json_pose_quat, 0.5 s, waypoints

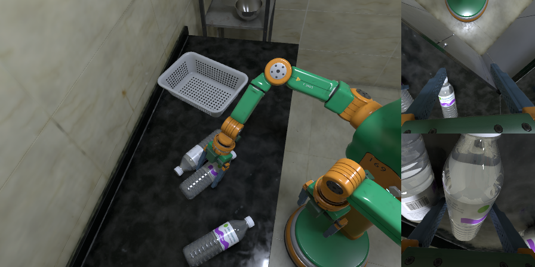R 472 -335 29, 50 2 -87, -18 98 -8, 73. L 329 -18 205, 0 0 -100, 0 100 0, 80. Camera 603 63 906, -19 -53 -83, -87 48 -11
{"right": {"position": [0.472, -0.335, 0.029], "rotation": [0.259, -0.097, 0.961, -0.014], "gripper": 0.073}, "left": {"position": [0.329, -0.018, 0.205], "rotation": [0.000, 0.000, 1.000, 0.001], "gripper": 0.080}}

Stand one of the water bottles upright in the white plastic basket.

{"right": {"position": [0.475, -0.336, 0.025], "rotation": [0.260, -0.097, 0.961, -0.013], "gripper": 0.045}}
